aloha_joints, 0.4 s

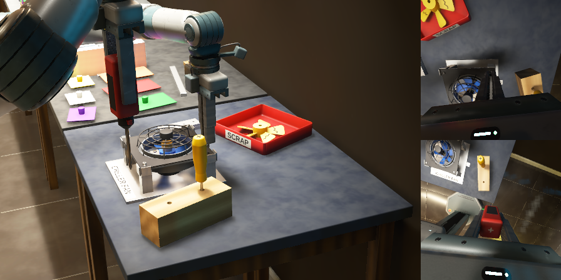R joints 151 63 -111 126 -49 102 -127, 367 -334 357, 1 0 -100, 17 -99 0, 42. L joints 89 5 -82 82 87 -98 84, 612 -78 116, 0 0 -100, 12 -99 0, 7. Torso joints 603. Base. Camera 135 -1433 777, 30 85 -42, 94 -35 -3
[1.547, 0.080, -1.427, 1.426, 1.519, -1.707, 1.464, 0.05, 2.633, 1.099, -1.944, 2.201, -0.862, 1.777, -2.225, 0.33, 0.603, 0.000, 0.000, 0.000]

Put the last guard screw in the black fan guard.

[1.530, 0.083, -1.434, 1.432, 1.504, -1.694, 1.465, 0.00, 2.634, 1.099, -1.943, 2.200, -0.861, 1.779, -2.226, 0.25, 0.604, 0.000, 0.000, 0.000]
